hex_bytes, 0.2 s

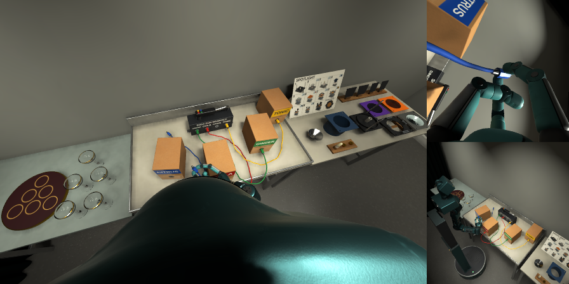R -70 616 219, -88 -9 46, 4 -99 -12, 24, tips 0 30 106, 16 9 154, -11 6 152. Base. Camera 1709, 0 86 51, 100 0 0

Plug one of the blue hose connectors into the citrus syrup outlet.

8B57148689918CF7FEF01800800800800800800800800800800800800
